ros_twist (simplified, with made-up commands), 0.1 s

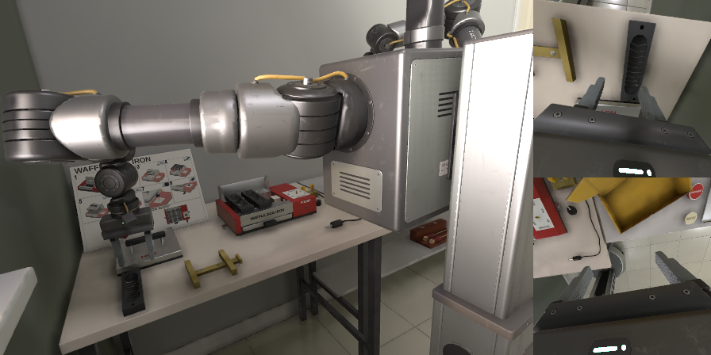R 450 -337 313, 0 0 -100, 0 -100 0, 110. L 441 528 85, 0 0 -100, 19 98 0, 60. Base. Camera -311 540 452, 85 -45 -27, -49 -87 -9

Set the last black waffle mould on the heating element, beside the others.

right_twist: {linear: {x: 0.000, y: 0.000, z: 0.000}, angular: {x: 0.00, y: 0.00, z: 0.00}}
right_gripper: {position: 0.110}
left_twist: {linear: {x: -0.023, y: 0.057, z: -0.081}, angular: {x: -0.02, y: -0.01, z: 0.26}}
left_gripper: {position: 0.060}
cmd_vel: {linear: {x: 0.000, y: 0.000}, angular: {z: 0.00}}
